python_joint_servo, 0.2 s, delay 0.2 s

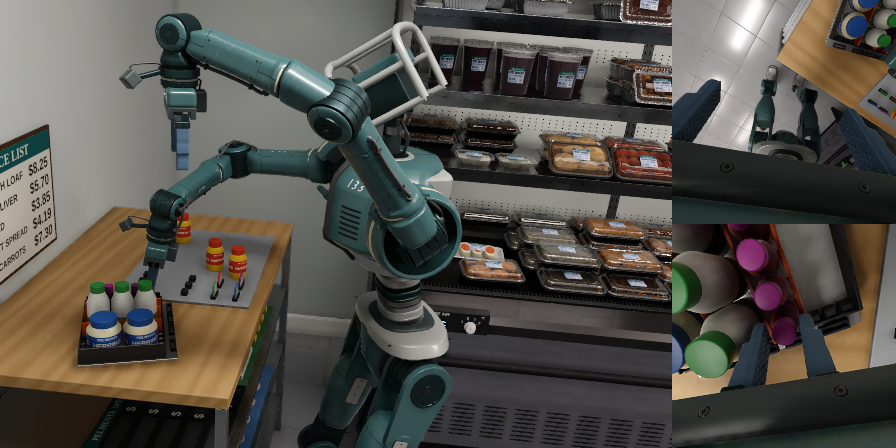R joints 83 42 -93 94 -106 78 -115, 526 -202 109, 19 -4 -98, -17 -99 1, 28. L joints 145 11 -127 55 -35 106 -146, 481 124 520, 0 0 -100, 0 -100 0, 110. Torso joints 472. Base. Camera 573 1338 850, -29 -89 -35, -96 28 7
right.servo_j([1.443, 0.726, -1.628, 1.647, -1.859, 1.357, -2.010])
right.gripper.move(0.028)
left.servo_j([2.524, 0.190, -2.220, 0.961, -0.613, 1.846, -2.554])
left.gripper.move(0.110)
torso.move(0.472)
base.move(0.000, 0.000, 0.000)

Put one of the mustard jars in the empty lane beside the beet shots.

right.servo_j([1.505, 0.849, -1.594, 1.793, -1.809, 1.431, -2.008])
right.gripper.move(0.059)
left.servo_j([2.524, 0.188, -2.220, 0.960, -0.613, 1.846, -2.554])
